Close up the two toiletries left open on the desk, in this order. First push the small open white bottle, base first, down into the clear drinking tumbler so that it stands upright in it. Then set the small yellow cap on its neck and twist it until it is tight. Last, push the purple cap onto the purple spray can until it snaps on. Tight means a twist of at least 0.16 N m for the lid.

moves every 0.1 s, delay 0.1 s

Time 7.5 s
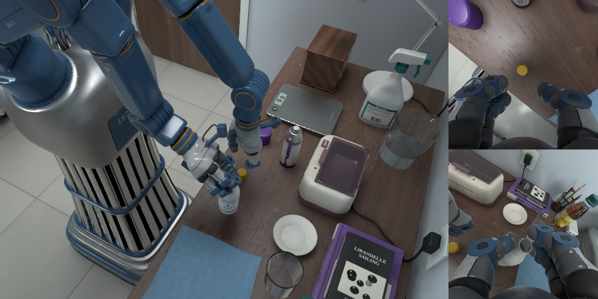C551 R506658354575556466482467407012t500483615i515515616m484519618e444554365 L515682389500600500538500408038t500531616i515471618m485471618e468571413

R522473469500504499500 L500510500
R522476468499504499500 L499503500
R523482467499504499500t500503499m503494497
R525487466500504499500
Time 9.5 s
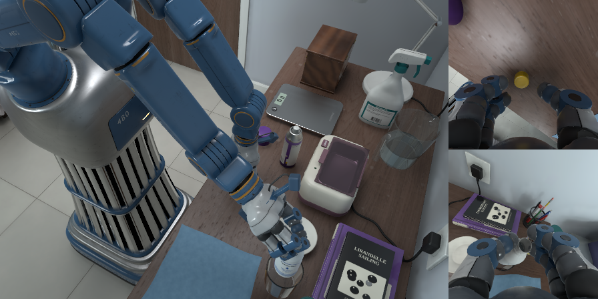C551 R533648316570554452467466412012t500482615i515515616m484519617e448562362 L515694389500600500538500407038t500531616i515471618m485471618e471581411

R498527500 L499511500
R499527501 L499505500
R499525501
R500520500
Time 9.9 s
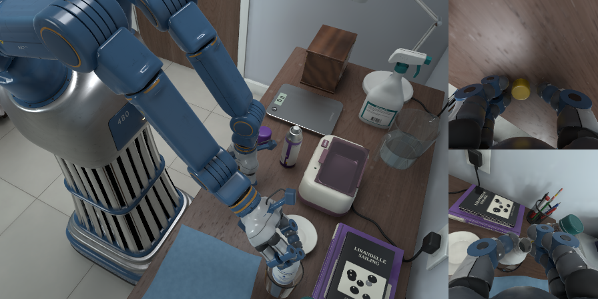C551 R534661316569554452467466412012t500482615i515515616m484519617e451571359 L515701389500600500538500407038t500531616i515471618m485471618e472586410

R499516500
R499511501
R500506501
R500503500
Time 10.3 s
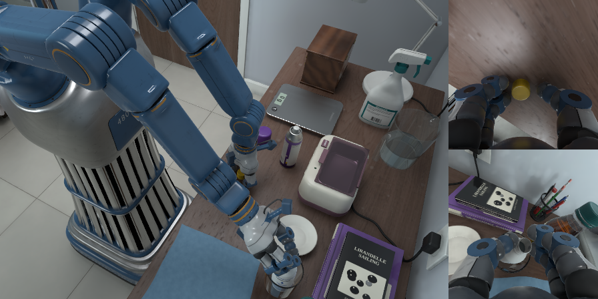C551 R533669316569554452467466412012t500482615i515515616m484519617e452577358 L515701389500600500538500407038t500531616i515471618m485471618e472586411

R499501500
hold
hold
Rt500503499m502496498 Lt500498501i500503500m500503500
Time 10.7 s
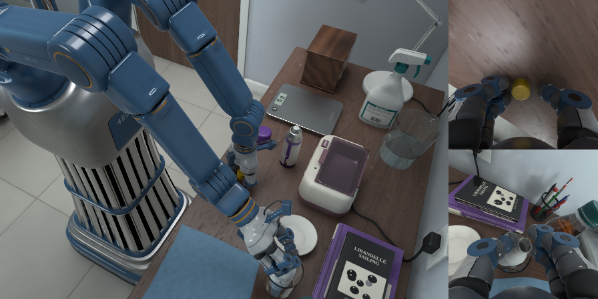C551 R534670316570554452467466412012t500482615i515515616m485519617e453578358 L515701389500600500538500407038t500531616i515471618m485471618e472586411

Rt500501500m501498500 Lt500492500i500509500m500509500
Rt500499500i500501500m500501500 Lt500488500i500513500m500513500
Rt500498500i500502500m500501500 Lt500487500i500513500m500513500
Ri500503500m500502499 Lt500497499i500503499m500503499
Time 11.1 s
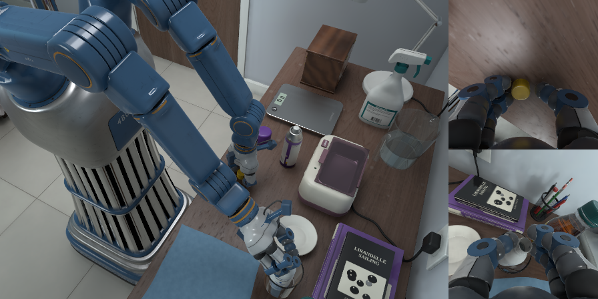C551 R533670316570554452467466412013t500482616i515515616m485519618e453578358 L515701389500600500538500407028t500526616i515476618m485476618e472586411

Rt500497499i500504500m500503499 Lt500496498i500504498m500504498
Rt500493500i500507501m500506500 Lt500495497i500504497m500504497
Rt500487500i500513501m500511500 L500500500
Rt500484501i500516502m500515501
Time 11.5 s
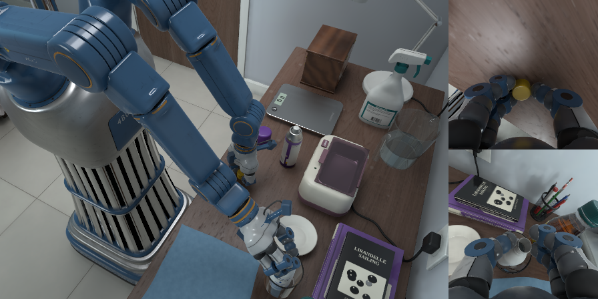C551 R533670316570554452467466412019t500479615i515518616m484522617e453578358 L515701389500600500538500407018t500521616i515481617m485481617e472586411

Rt500481500i500517501m500517500
Rt500480500i500519501m500519500
Rt500480500i500522501m500521500
Rt500480500i500524500m500521500
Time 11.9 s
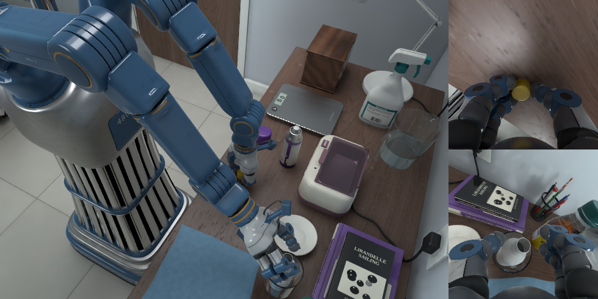C551 R533670316570554452467466412053t500460616i515534617m484537618e453578358 L515701389500600500538500407017t500521615i516481617m484481617e472586411

hold
hold
hold
hold
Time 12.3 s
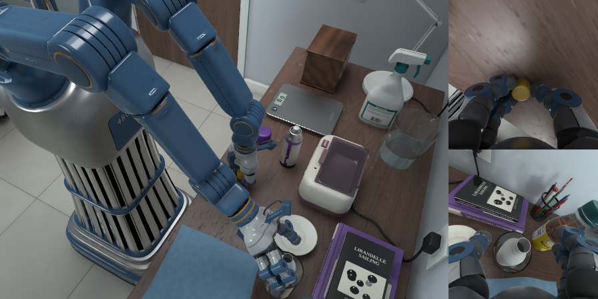C551 R533670316570554452467466412092t500442616i515556618m484556618e453578358 L515701389500600500538500407017t500521615i516481617m484481617e472586410

R500499500
R500498500
hold
hold
R499500501501500499500
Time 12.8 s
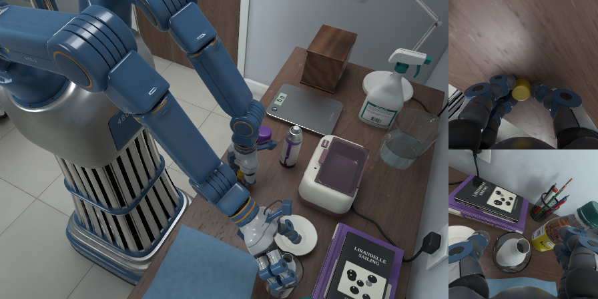C551 R534670316570554452467465412095t500440616i515558617m484558618e453578358 L515701389500600500538500407017t500521616i516481617m484481617e472586410

R498501501503501497500 Li498504498m501504498
R497501500504502496500
R498501500503502496500
R498500500503502496500
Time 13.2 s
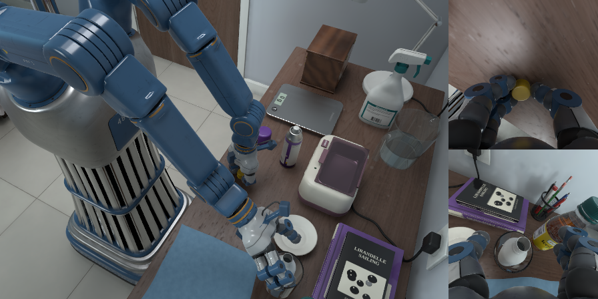C551 R533670316570553453465469412095t500440616i515558617m484558618e451578356 L515701389500600500538500408017t500521616i515481617m484481617e472586411

R498500501503502496500
R498500501503501496500
R498501500503501496500
R498500500503502495500
